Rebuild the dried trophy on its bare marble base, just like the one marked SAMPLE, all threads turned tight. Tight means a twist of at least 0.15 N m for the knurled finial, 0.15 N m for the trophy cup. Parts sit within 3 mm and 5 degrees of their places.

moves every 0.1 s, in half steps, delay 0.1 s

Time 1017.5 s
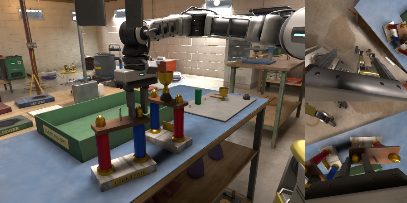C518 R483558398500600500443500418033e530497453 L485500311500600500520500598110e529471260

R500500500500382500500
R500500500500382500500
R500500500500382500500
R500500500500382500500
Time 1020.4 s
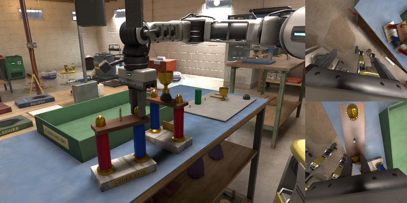C518 R483558398500600500437500578023e530502454 L485500311500600500520500598110e529471260

R500500500500606500500
R500500500500616500500
R500500500500618500500e499488497
R500500500500620500500
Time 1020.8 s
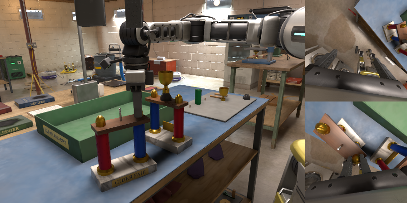C518 R483558399500600500511500599023e530502453 L485501311500600500520500598110e529471260

R500500500500620500500
R500500500500618500500
R501500498500618500500
R501500498500618500500
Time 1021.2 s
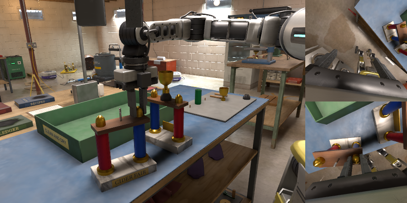C518 R483558399500600501585500553023e530500453 L485500311500600500520500598110e529472260

R501500498500618500500
R501500498499618502500
R501500498499618502500
R501500498500618500500
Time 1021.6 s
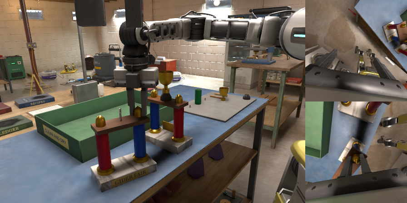C518 R483558399500600500590500457023e530500453 L485501311500600500520500598110e529472260

R501500498500618500500
R501500498500618500500e499488497
R501500498500618500500
R501500498500618500500
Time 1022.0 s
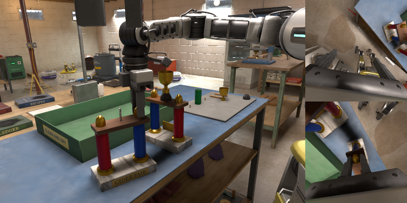C518 R483558399500600500533500406023e530499453 L485500311500600500520500598110e529472260

R501500498500618500500
R501500498500620500500
R501500498500620500500
R501500498500618500500
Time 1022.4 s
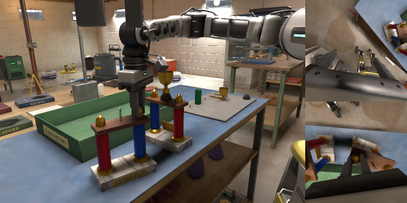C518 R483558398500600500438500422023e530497453 L485501311500600500520500598110e529472260

R501500498500618500500
R501500498500618500500
R501500498500618500500
R500500500500618500500e501486498
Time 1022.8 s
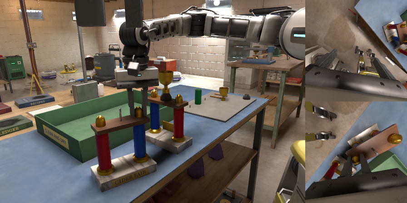C518 R483558398500600500401500488023e530496453 L485501311500600500520500598110e529472260

R500500500500592500500
R500500500500544500500
R501500498500512500510
hold
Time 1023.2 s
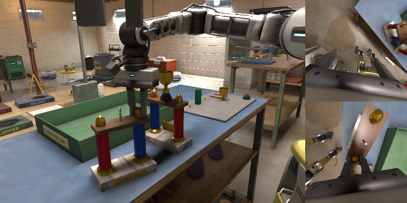C518 R483558398500600500409500540023e530494452 L485501311500600500520500598110e529471260

hold
hold
R499500502500472500500
R499500502500424500500
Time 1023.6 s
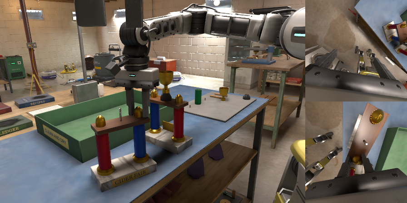C518 R483558398500600500406500533033e530494452 L485501311500600500520500598110e529471260

R499500502500394500500
R500500500500384500500
R500500500500382500500
R500500500502382501500
